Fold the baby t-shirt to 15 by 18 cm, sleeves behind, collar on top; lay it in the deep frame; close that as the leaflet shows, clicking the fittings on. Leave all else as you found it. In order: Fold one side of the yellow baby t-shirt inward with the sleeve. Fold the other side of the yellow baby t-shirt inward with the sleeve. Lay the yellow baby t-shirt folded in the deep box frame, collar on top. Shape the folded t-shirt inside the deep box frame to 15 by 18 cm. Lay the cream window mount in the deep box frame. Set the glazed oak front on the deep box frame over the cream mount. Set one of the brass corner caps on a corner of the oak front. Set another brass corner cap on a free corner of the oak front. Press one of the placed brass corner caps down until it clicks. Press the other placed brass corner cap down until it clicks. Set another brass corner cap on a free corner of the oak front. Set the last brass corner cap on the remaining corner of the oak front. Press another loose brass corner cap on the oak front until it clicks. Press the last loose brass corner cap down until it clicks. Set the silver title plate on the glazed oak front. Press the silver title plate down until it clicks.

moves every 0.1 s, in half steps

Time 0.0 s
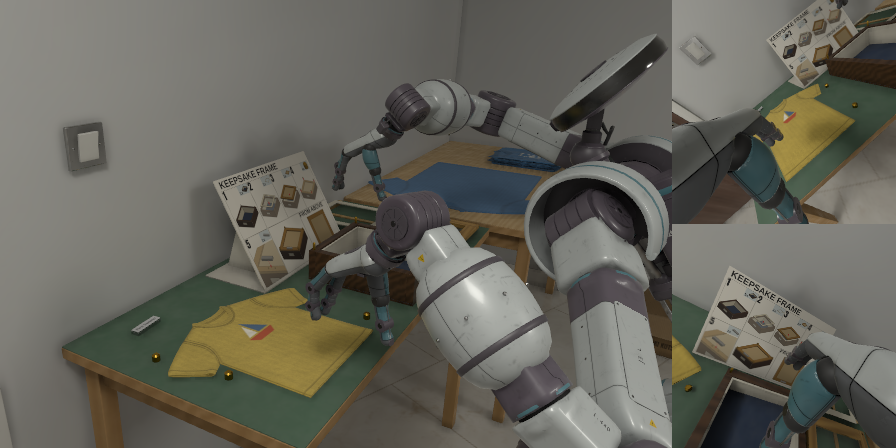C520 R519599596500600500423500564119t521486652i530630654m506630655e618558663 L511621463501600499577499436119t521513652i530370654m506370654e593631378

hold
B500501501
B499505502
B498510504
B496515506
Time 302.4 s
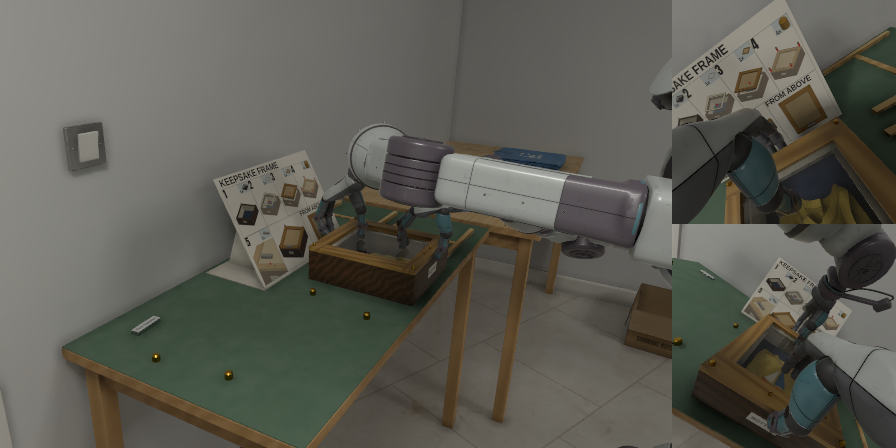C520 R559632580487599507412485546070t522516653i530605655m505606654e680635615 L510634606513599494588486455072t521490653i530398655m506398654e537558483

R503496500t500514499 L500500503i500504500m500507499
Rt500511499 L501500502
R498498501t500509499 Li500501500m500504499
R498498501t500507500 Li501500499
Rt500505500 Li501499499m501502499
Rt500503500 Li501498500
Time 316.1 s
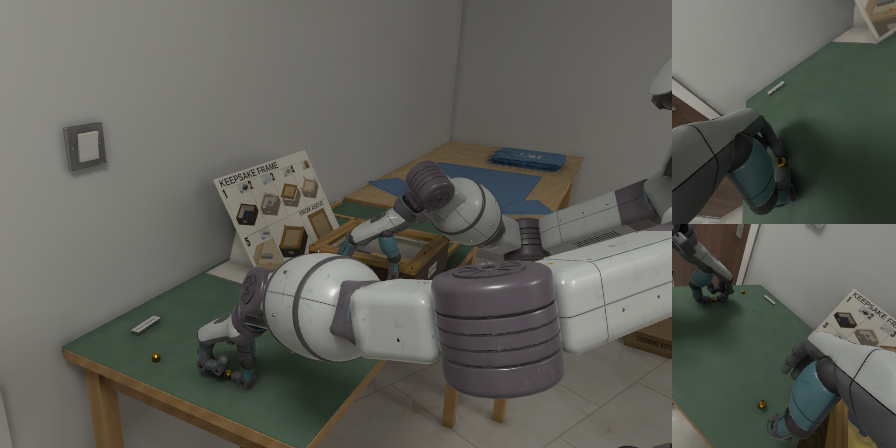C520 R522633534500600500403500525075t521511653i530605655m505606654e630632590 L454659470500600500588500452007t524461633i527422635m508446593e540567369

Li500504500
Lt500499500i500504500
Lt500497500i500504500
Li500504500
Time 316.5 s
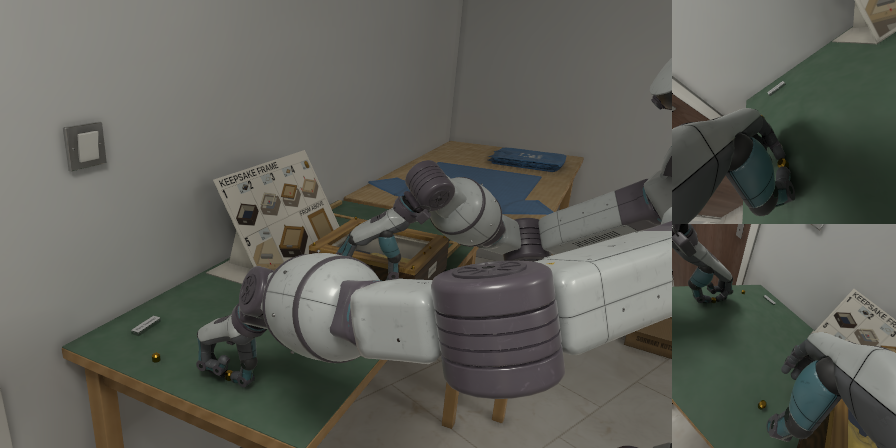C520 R522633534500600500403500525075t521511653i530605655m505606654e630632590 L454659470500600500588500452004t524460633i527426635m508446593e540567369

L500502500t500500499i500501500
L500504500t500498499i500502499m500500498
Lt501496498i501503498m500501496
L500504500
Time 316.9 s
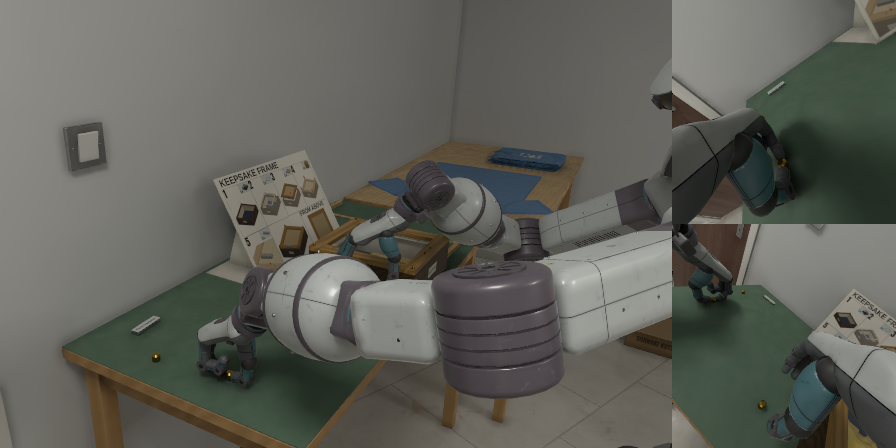C520 R522633534500600500403500525075t521511653i530605655m505606654e630632590 L454660470500600500588501452003t524460633i527427635m508446591e540567369

Lt501495498i501504498m500500496
Li500504499m500500496
Lt500496499m501500496
Lm501500496
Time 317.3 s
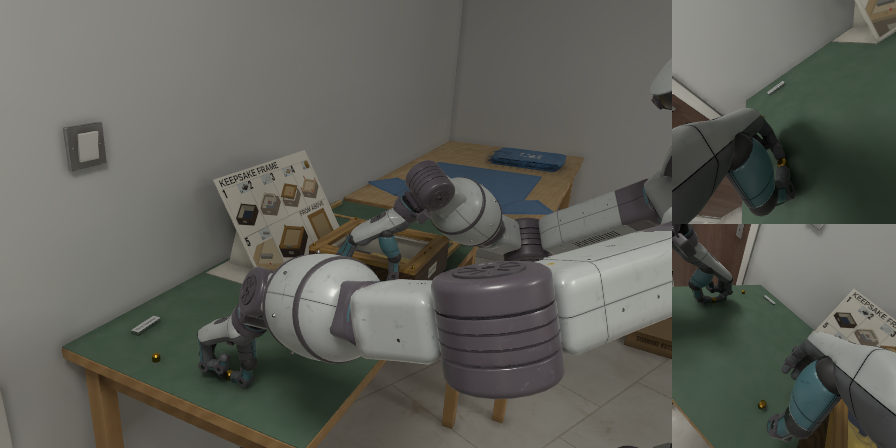C520 R522633534500600500403500525075t521511653i530605655m505606654e630632590 L454660470500600501588501452002t524459633i527427634m508446586e540567369

Lm500500496
hold
L500500500m500500496
L500494500
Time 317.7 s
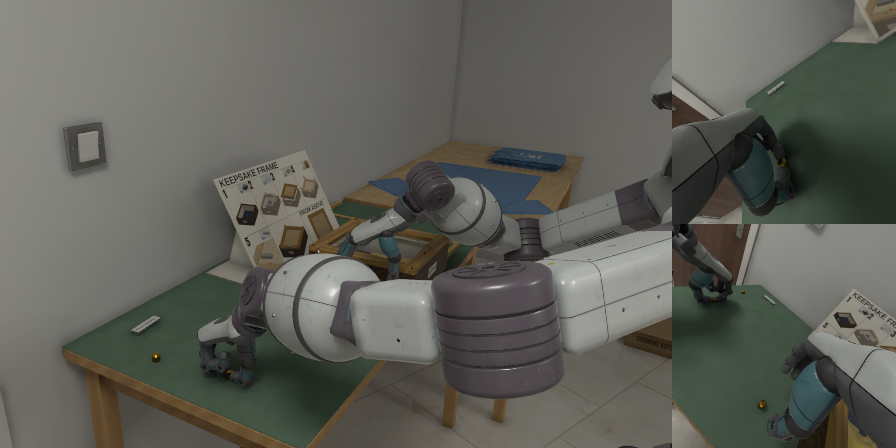C520 R522633534500600500403500525075t521511653i530605655m505606654e630632590 L454660470500600500588501452002t524459633i527427635m509446582e540567369

L500488500
L500482500t501495498i501505498m500498498
L500480500
L500480500
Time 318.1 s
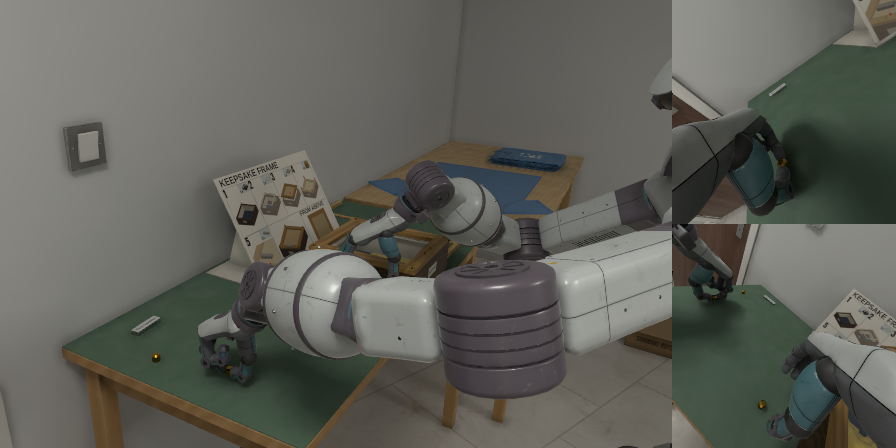C520 R522633534500600500403500525075t521511653i530605655m505606654e630632590 L454657470500600500588501452003t524459633i527427635m509445579e541566368

L500480500
L500486500
hold
hold
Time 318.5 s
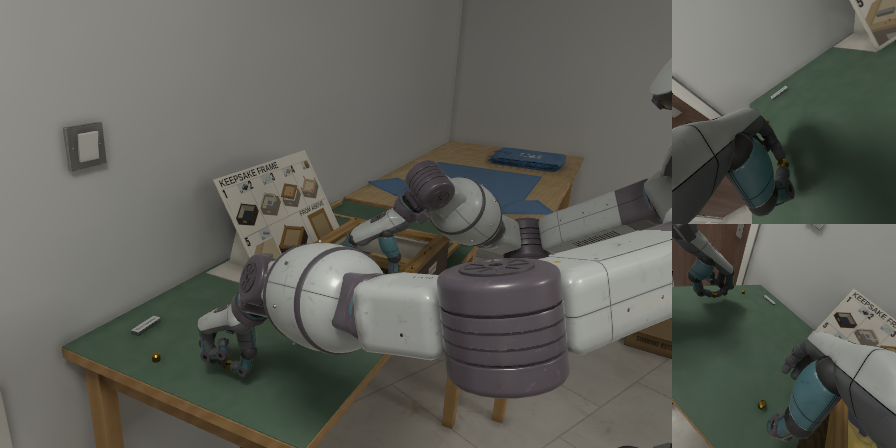C520 R522633534500600500403500525075t521511653i530605655m505606654e630632590 L454654470500600500588500452003t524459633i527427635m509444578e541566367

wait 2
Ri500501500
Rt500495501i498507501m500486496
Rt500486501i495515501m501464479
Rt500480500i493516500m502454457
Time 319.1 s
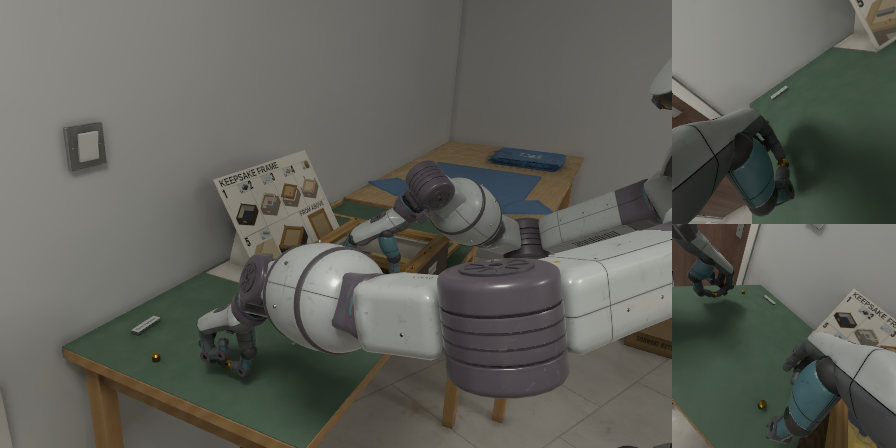C520 R522633534500600500403500525076t521505654i528613656m506590649e630632590 L454654470500600500588500452003t524459633i527427635m509444578e541566367

Rt501481498i494516497m503466449
Rm502483464
hold
Rm500498492
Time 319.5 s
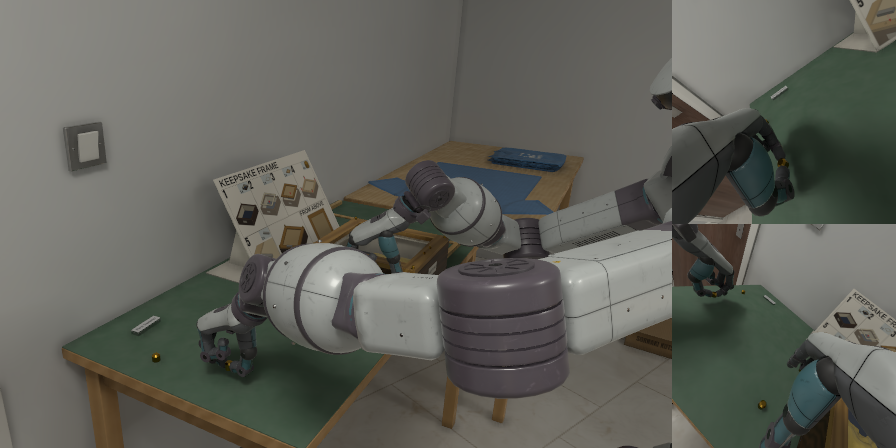C520 R522633534500600500403500525083t522486652i522626654m508554598e630632590 L454654470500600500588500452003t524459633i527427635m509444578e541566367

Rm500500494
hold
R500502500t499507502i499498501
R500506500t499510502i499494501
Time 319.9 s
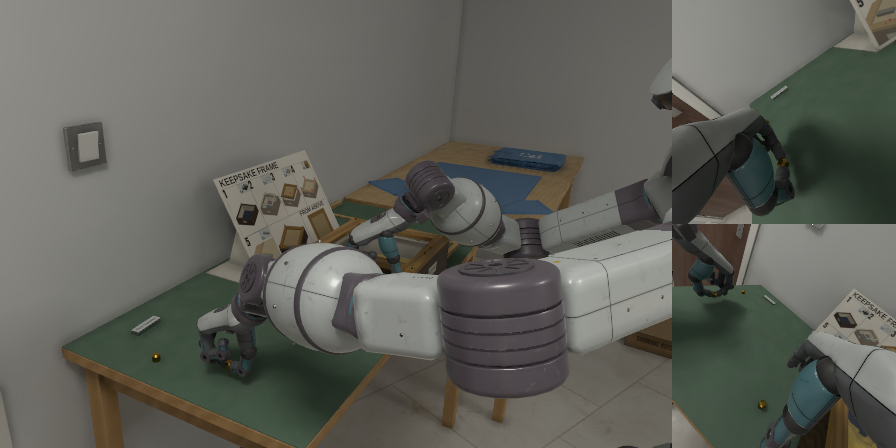C520 R522633534500600500403500525083t522487652i522626654m508555593e630632590 L454654470500600500588500452003t524459633i527427635m509444578e541566367

R500512500t500513501i500491500
R500514500t500512500i500490500
R500514500t500509499i500490499
R499514498t500509500i500490500
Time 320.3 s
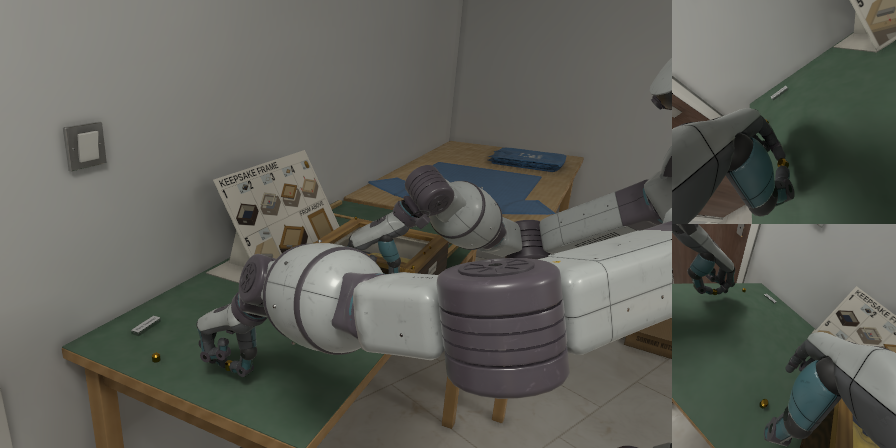C520 R522636534500600500403500525059t521504653i521612654m508555593e630634589 L454654470500600500588500452003t524459633i527427635m509444578e541566367

R499514498t500509500i500489498
R499514498t500510496i500489492
R500512500t501511489i502489486
R502514499t502510485i503491483
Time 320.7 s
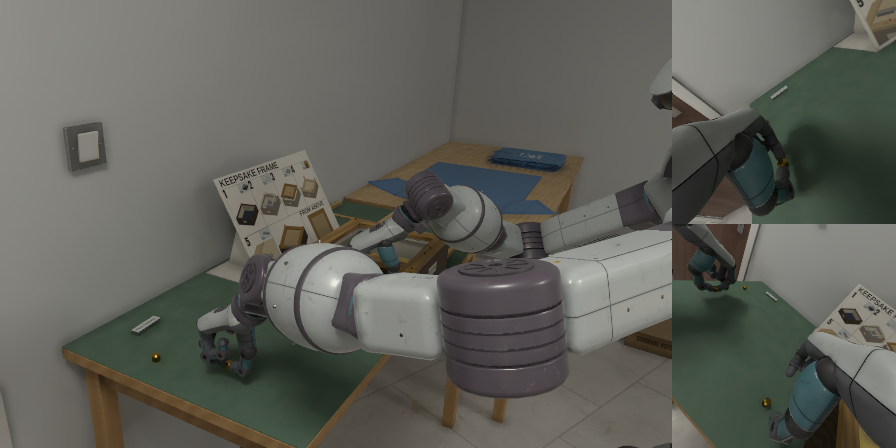C520 R522638534500600500403500525041t522515650i522598647m508555593e631635589 L454654470500600500588500452003t524459633i527427635m509444578e541566367

R502514499t502508485i503491488
R500514500t502506489i502491494
R500512500t500507494i501491499
R499514498t500509497i500495500
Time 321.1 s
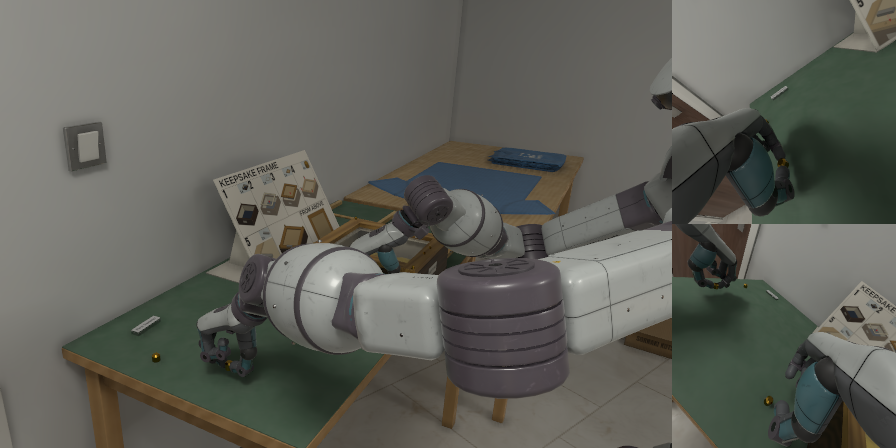C520 R522641533500600500403500525026t524525634i525586635m508555593e633636589 L454654470500600500588500452003t524459633i527427635m509444578e541566367

R499514498t500504501i499500500
R500514500t501504498i501494497m500499498
R500514500t500499500i500498500m500499500
R500514500t500502499
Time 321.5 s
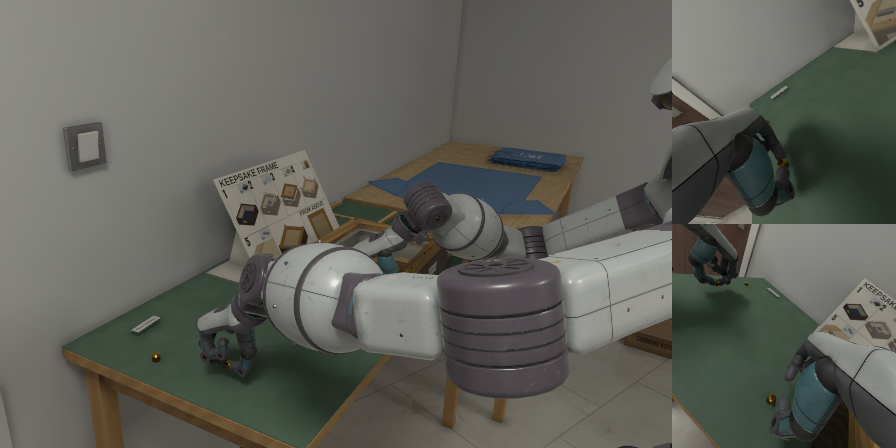C520 R522644533500600500403500525017t524530633i526582634m508554592e633638588 L454654470500600500588500452003t524459633i527427635m509444578e541566367

R499512498502500499500i500499501m500500501
R500512500t501512497i502489496m500500497
R499512498t500501500i500501500m500501500
Rt500501500i500501500
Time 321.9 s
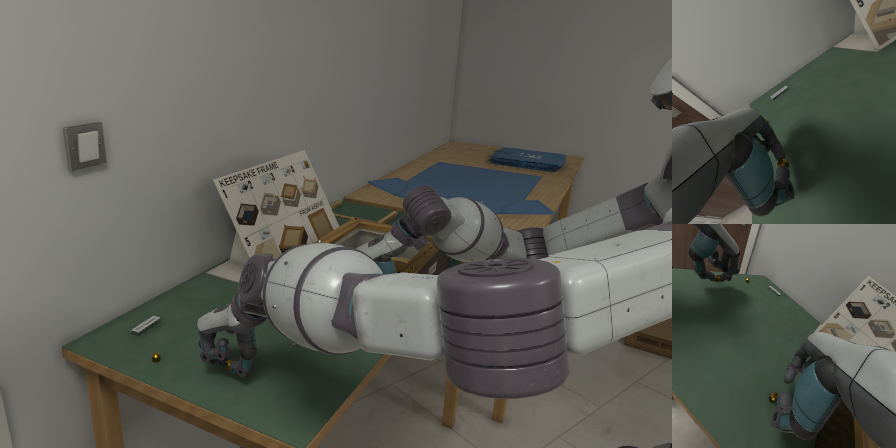C520 R522647533500600500403500524010t525536632i527578634m508554591e634638588 L454654470500600500588500452003t524459633i527427635m509444578e541566367

R500502500t499497502i499507503m500500502
Ri499503501
hold
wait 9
R502510499
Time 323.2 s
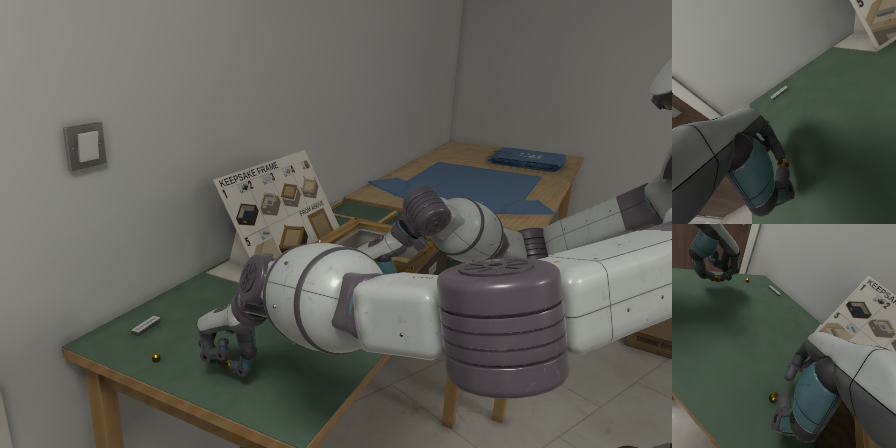C520 R522647533500600500403500525014t524534633i526583635m508554593e634639588 L454654470500600500588500452003t524459633i527427635m509444578e541566367

R504518499500498500500
R504524499
R503522500498500501500
R502524499e511506502 Lt502495499
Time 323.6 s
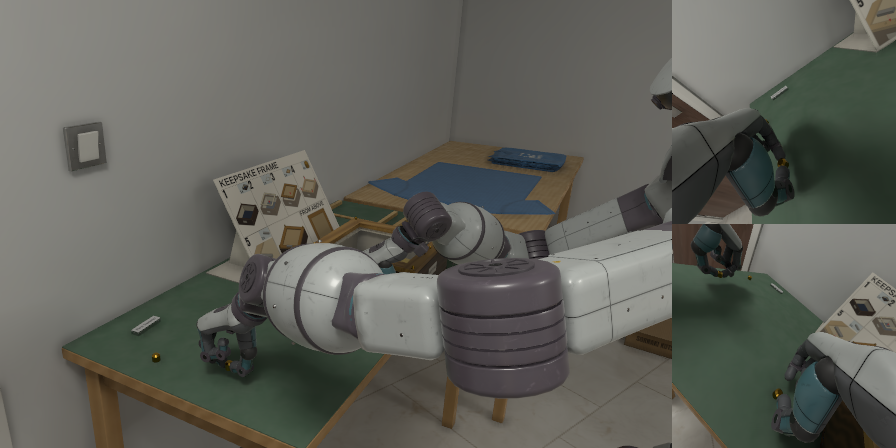C520 R523651533500600500403500524014t524534633i526583635m508554593e636640588 L454654470500600500588500452003t524459633i527427635m509444578e541566367

R502524499
R500522500
R500522500
R500514500
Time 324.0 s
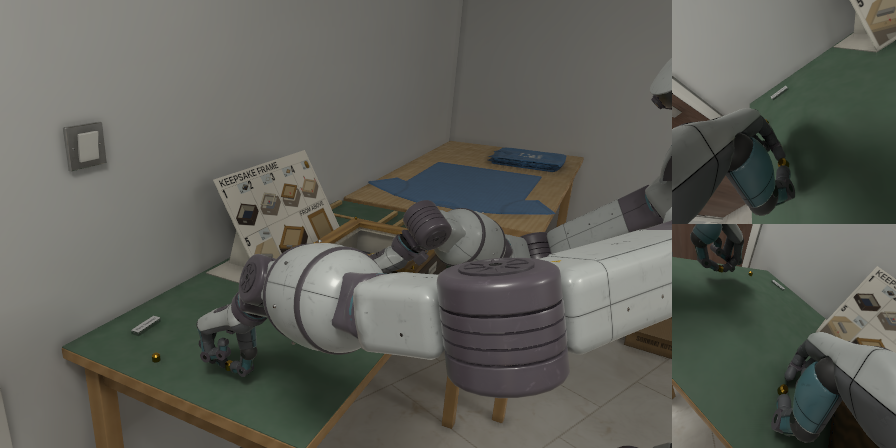C520 R523655533500600500403500524014t524534633i526583635m508554593e638642588 L454654470500600500588500452003t525459633i527427635m509444578e541565367

hold
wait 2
R500500500
R500502500
R500504500
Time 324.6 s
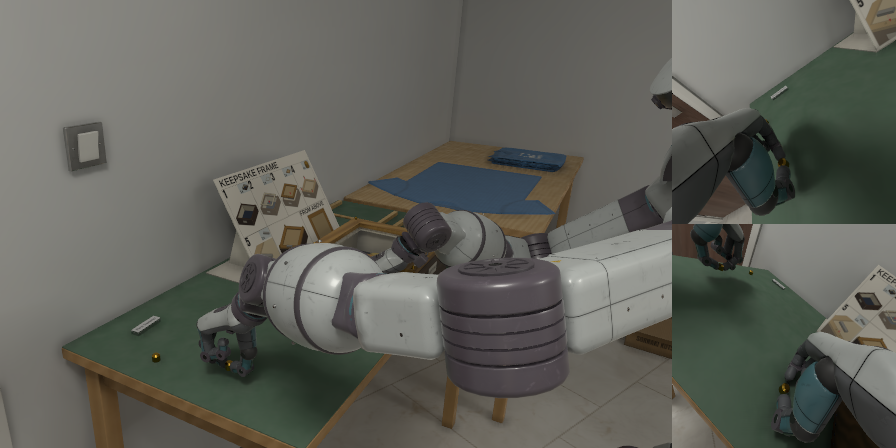C520 R523656533500600500403500524014t524534633i526583635m508554593e639642588 L454654470500600500588500452003t525459633i527427635m509444578e541565367

R500506500
hold
R500504500
R500504500
